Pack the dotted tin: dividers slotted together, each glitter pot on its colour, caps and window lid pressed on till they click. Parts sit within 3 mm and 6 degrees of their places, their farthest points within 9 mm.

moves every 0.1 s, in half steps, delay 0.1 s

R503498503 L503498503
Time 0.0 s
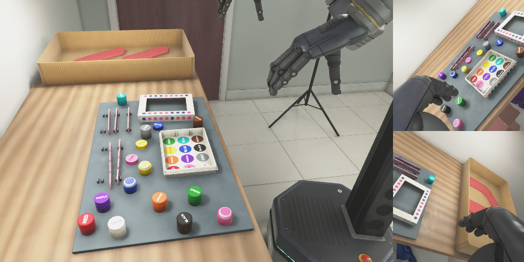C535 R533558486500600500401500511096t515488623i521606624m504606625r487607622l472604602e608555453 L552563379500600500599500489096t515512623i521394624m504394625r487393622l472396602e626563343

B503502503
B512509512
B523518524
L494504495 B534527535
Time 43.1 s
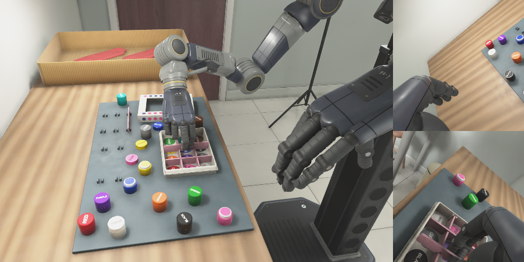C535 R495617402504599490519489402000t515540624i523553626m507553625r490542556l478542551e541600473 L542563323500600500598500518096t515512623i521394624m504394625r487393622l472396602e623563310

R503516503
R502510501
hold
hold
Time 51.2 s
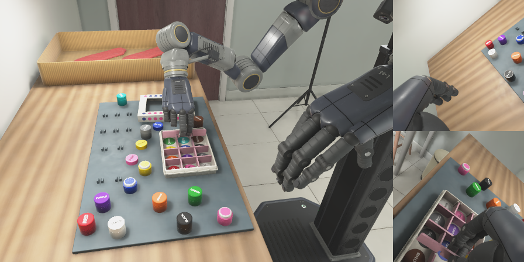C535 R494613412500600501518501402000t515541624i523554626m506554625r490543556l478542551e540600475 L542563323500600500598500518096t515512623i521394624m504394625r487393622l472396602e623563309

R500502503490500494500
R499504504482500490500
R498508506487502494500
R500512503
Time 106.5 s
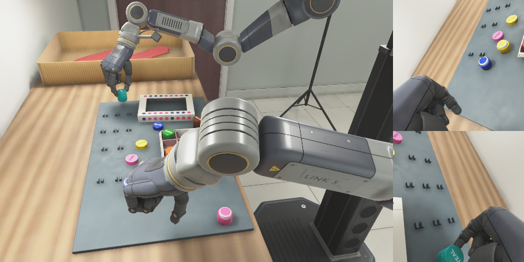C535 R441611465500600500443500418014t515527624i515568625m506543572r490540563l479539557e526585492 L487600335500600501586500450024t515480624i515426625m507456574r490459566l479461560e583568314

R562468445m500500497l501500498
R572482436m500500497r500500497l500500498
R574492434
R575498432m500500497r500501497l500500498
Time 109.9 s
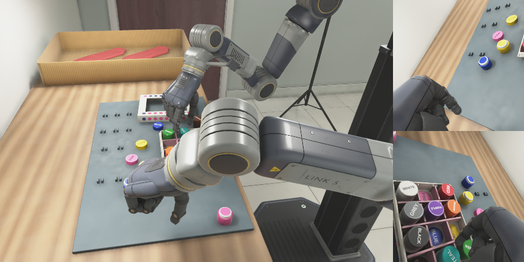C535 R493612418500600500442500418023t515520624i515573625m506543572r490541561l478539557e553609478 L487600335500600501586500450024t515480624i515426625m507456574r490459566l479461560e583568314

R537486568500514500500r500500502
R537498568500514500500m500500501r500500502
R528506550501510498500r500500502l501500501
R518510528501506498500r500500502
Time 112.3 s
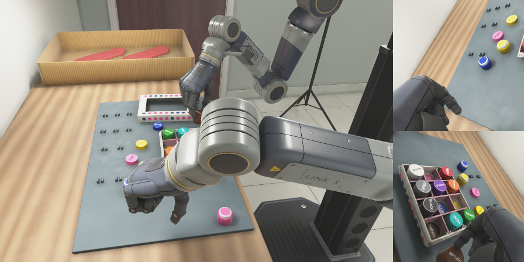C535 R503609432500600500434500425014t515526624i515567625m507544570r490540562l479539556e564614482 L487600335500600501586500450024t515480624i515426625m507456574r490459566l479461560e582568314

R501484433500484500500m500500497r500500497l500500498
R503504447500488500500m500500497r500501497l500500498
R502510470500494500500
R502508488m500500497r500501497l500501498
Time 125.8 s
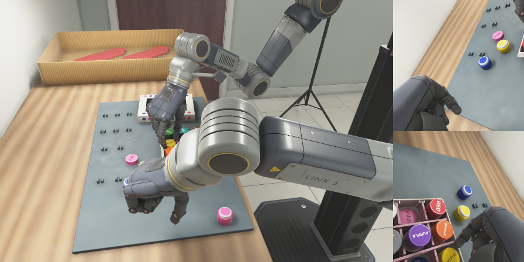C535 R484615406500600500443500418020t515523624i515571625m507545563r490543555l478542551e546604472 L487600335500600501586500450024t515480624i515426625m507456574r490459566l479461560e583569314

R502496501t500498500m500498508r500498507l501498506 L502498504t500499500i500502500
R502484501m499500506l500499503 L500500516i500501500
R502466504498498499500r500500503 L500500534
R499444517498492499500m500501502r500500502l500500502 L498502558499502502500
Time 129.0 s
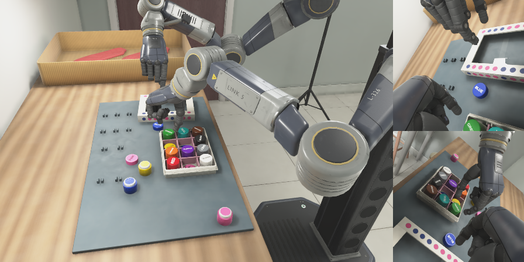C535 R475601453501600493517493402024t515520624i515574625m506543574r490540566l479539559e530589496 L482610415497600502582503443022t515479624i515427625m507456574r490459566l479461560e552572337

L504524501
L503522500t500496500i500504500
L503514500i500505500
L503506500t500496500i500505500
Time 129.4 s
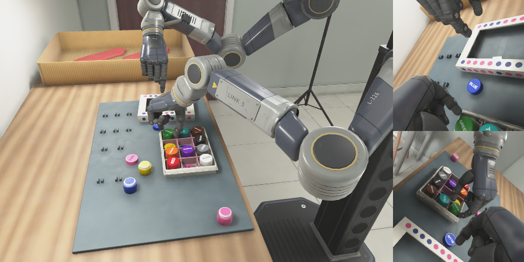C535 R475601453501600493517493402024t515520624i515574625m506543574r490540566l479539559e530589496 L483615415497600502582503443020t515477624i515429625m507456574r490459566l479461560e553575338

Lt500496500i500505500
Lt500496500i500506500
Lt500499499i501503499
Lt500495499i501507498m500500499r500500498l500500499
L501498498t501491498i502510497m500500497r500500497l501500497
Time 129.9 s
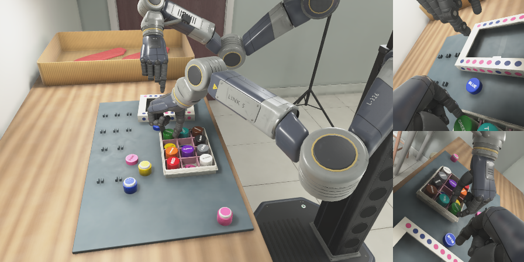C535 R475601453501600493517493402024t515520624i515574625m506543574r490540566l479539559e530589496 L483615415497600502582503443016t515475624i515433626m507456574r490459566l479461560e553575338

L500486500t501490498i501509498
L500472500t501489498m500500497r500500497
L497458500i501509498m500500497r500500497l500500497
L487452500m500500497
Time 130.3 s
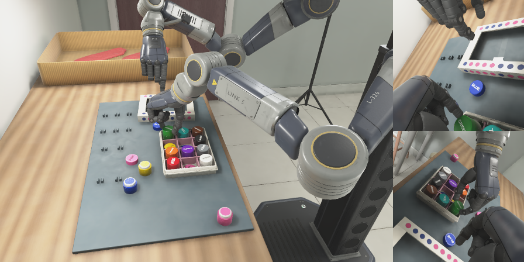C535 R475601453501600493517493402024t515520624i515574625m506543574r490540566l479539559e530589496 L482612415497600502582503443015t515474624i515433625m507456570r490459563l479461557e553574338

L457466495m500500497r500500497e473466514
R500498500 L430488493t501491498m500500497r500500497l500499498
L427506494
L443520494m500500497r500499497l500499498
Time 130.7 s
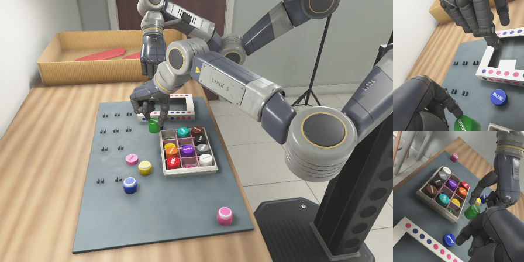C535 R475600453501600493517493402024t515520624i515574625m506543574r490540566l479539559e530589496 L471606414498600502582503443015t515474624i515433625m507456567r490460559l479460554e548568341

L467522496
L488522498
Lm500499498r499499499l500499499
L504504498
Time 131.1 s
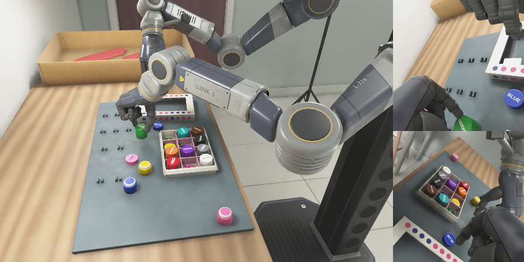C535 R475600453501600493517493402024t515520624i515574625m506543574r490540566l479539559e530589496 L465611414498600502582503443015t516474624i515433625m507456564r490459557l479460552e545569346

hold
Lr500499499l500499499
L501500498
L503506500
L503514500
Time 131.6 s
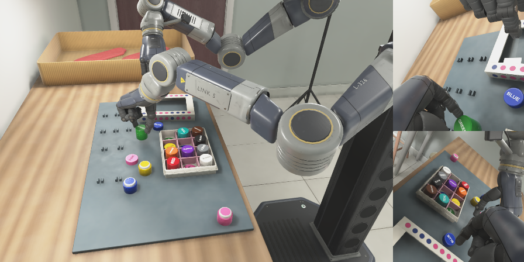C535 R474600453501600493517493402024t515520624i515574625m506543574r490540566l479539559e530589496 L465612414497600502582503443015t516474624i515433625m507455563r490458556l478458551e545569345

L503518500
L503516500t501493498i501507498
L503512500t500498500i500502500
L503506500t500501500i500499500
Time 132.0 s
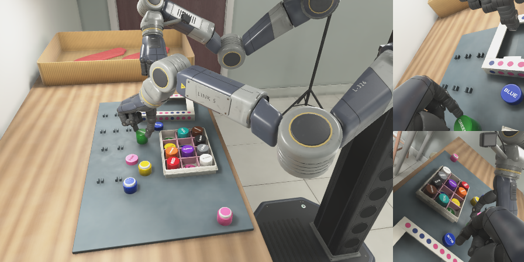C535 R474600453501600493517493402024t515520624i515574625m506543574r490540566l479539559e530589496 L465615414497600502582503443015t516474624i515433625m507455563r490457556l478458551e546571346

Lt500502500i500498500
Lt500503500i500497500
Lt500504500i500496500
Lt500504500i500495500m500501505r500500503l500502504
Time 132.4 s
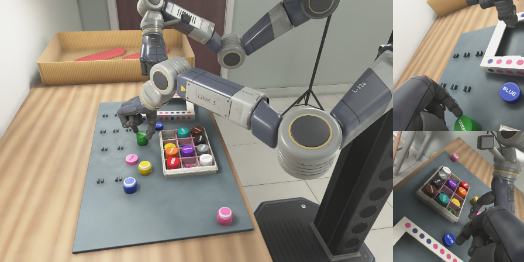C535 R474600453501600493517493402024t515520624i515574625m506543574r490540566l479539559e530589496 L465616414497600502582503443019t516477624i515431625m507455563r490457556l478458551e546572346

Lm500501506r500501504l500501503
Lm500500506r500502507l501502506
Rt500496501i500505501m500500505 Lm499500506r500501504
Rt500487502i501513502m499504522 Lm499500505r500499504l500500503
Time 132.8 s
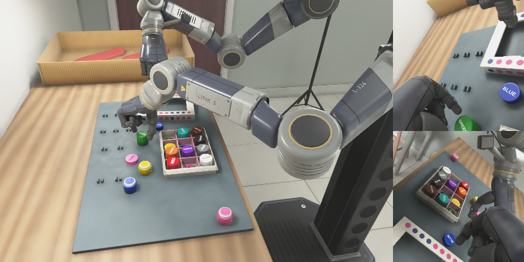C535 R474600453501600493517493402024t515520624i515574625m506543574r490540566l479539559e530589496 L465616414497600502582503443024t515480624i515426625m507456568r490459560l478460554e546572346

Rt500476501i504521501m498525543 Lm500501504r500500502l500500502
Rt500473498i506523498m499549545 Lm500500502r500500502l500500502
Rt500480497i505518497m501558529
Ri505512497m502537509 Lm500500501r500501501
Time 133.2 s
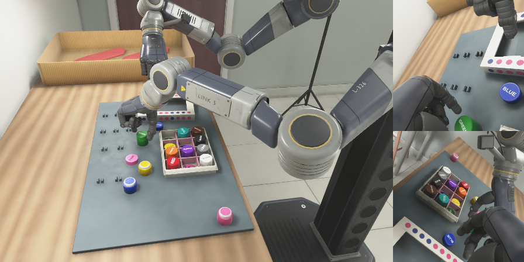C535 R474600453501600493517493402066t515498626i519594627m504564616r490540566l479539559e530589496 L465616414497600502582503443024t515480624i515426625m506457573r490459564l478460558e546572346

Rm502521500 Lr500501501
Ri502502500 Ll501501501
R504498498t500504501i501493501m500495500 L501498498r500500501
R505500491t500512501i500483501m500488500 L501486498
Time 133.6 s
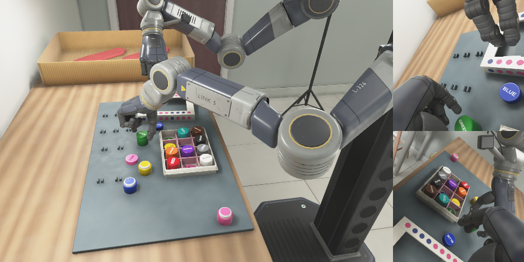C535 R475600453501600493517493402096t515488623i523606624m507605625r490540566l479539559e530589496 L465616414497600502582503443024t515480624i515426625m506457574r490460565l478461559e546572346

R507502482t500516501i500485501m500488500e497498503 L504470495500502500500
R510504469t500513500i500488500m500488500e499496504 L512452486500504500500e499476483
R512504458t500512500i500487500m500488500e500500494 L519442471500508500500t500496500i500504500e506472471
R515506445t500513500i500488500m500488500 L531448448500514500500t499488500i500512500
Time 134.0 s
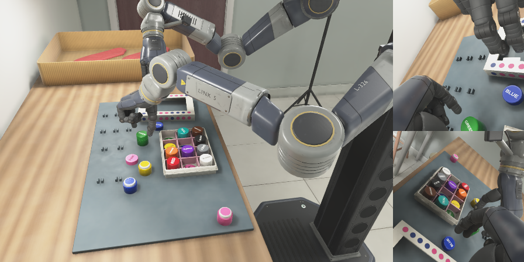C535 R475601450502600493517493402073t515503624i523589625m506592625r490540566l479539559e530589496 L466610412497600502581503442024t515480624i515426625m506457574r490460566l479461560e546569344

R517508433t500514500i500488500m500488500 L540462427498520499500i500512500
R516510428t500512500i500488500m500488500 L545480415500522497500t500489500i501513500
R518510429500498500500t500510500i500488500m500488500 L548494415500524497500t500499499i500503499
R518510429t500509500i500488500m500488500 L548500415498524499500t501495498i501506498m500500499r500500499l500499499e550510456
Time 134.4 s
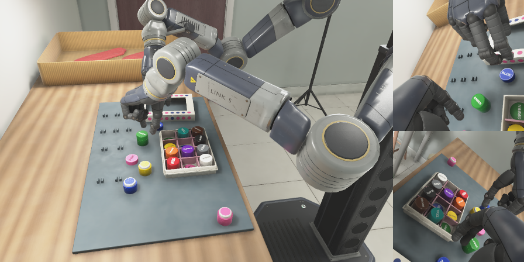C535 R478603436501600493517493402043t515518624i523574625m506577625r490540566l479539559e531591491 L473602398498600501573502431007t515469624i515438626m506457574r490460566l479461560e553568333

R518510429t500509500i500495500m500489500 L548500415498524499500t500497500i500503500m500499500r500501500l500499500e548504459
R518512432t500509500i500495500m500495500 L549500413500524497500t500498501i500502501m499500500r500501500e545506465
R517514436t500504500m500496500 L548500418498524499500t500499501i500501501m500500501r500500501e543506471
R514516446t500504500 L542502425498522499500t500501500l500501500
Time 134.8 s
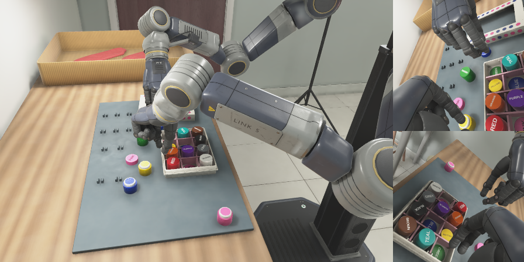C535 R482606420502600493518493402021t515528624i524564626m506563626r490540566l479539559e531591484 L483602379499600501559502419001t515466624i516442625m506456574r490460566l479460559e565570324

R511518459t501502499i500498499m500496499 L536504436498518499500t500495498i501506498m500500499r500499499
R508516478t500502500i500499500m500499500 L526506457498512499500t500497500i500501500m500500499r500500499
R504514493t500501500 L516508477498506499500t500497499i500503499
R503508500i500501500 L508506491t501495499i501505499m500500498r500500498l500499498
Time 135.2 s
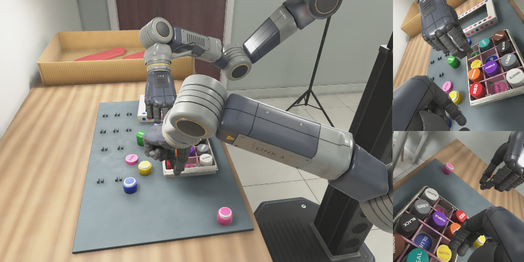C535 R484610411502600493518493402014t515532624i523561625m506561625r490540566l479539559e531592480 L491603365499600501548501412000t515463623i517446625m506456574r490460566l479461560e572572320

L501502498498502499500t500500501i500498501m500500501r500500501l500499500
L502498501t500499500i500501500m500500501r500500501
Lt499502501i499496501
Ll501501501
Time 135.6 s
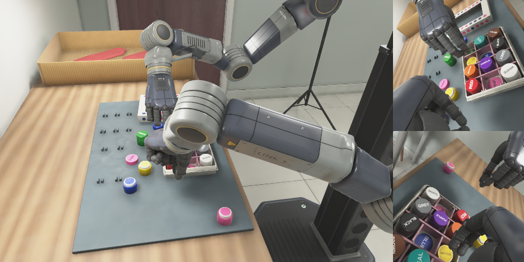C535 R484611410502600493518493402014t515532624i523562625m506561625r490540566l479539559e532592479 L492604363500600500546500411000t515462624i517446625m506457574r490460566l478460559e573572320

hold
hold
R500498503
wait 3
R503514503502496501500
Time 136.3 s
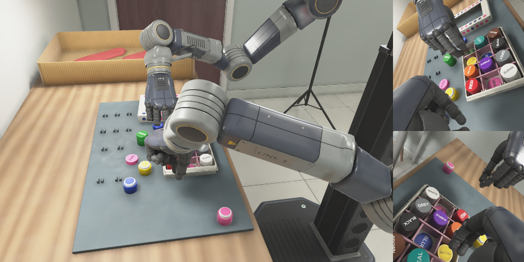C535 R484611410502600493518493402014t515532624i524562625m506561625r490540566l479539559e532592480 L492604363500600500546500411000t515463624i516444626m506456574r490460566l479461560e573572320

R503528503502494501500
R503534500
R500528500499498502500t500504500i500497500m500495500
R502518501t500505500i500496500
